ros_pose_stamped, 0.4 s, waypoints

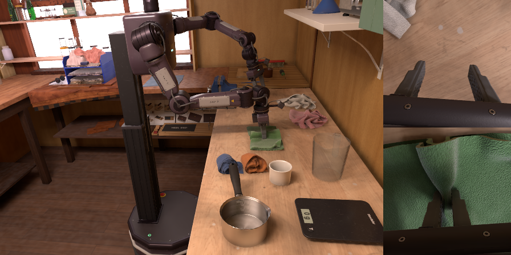R 562 -166 899, 11 0 -99, 0 -100 0, 12. L 582 224 1012, 31 0 -95, -55 -82 -17, 60. Base. Camera 404 -1392 1514, -13 90 -42, 99 11 -7
right_pose: {position: {x: 0.5625, y: -0.1657, z: 0.8991}, orientation: {x: 0.998, y: 0.001, z: 0.055, w: 0.002}}
right_gripper: {position: 0.0122}
left_pose: {position: {x: 0.5820, y: 0.2240, z: 1.0122}, orientation: {x: -0.941, y: 0.300, z: -0.148, w: 0.045}}
left_gripper: {position: 0.0604}
base: {forward: 0.0000, left: 0.0000, turn_left: 0.000}

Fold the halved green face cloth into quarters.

right_pose: {position: {x: 0.5628, y: -0.1657, z: 0.8988}, orientation: {x: 0.999, y: 0.001, z: 0.053, w: 0.001}}
right_gripper: {position: 0.0064}
left_pose: {position: {x: 0.5824, y: 0.2239, z: 1.0119}, orientation: {x: -0.941, y: 0.300, z: -0.148, w: 0.045}}
base: {forward: 0.0000, left: 0.0001, turn_left: 0.000}
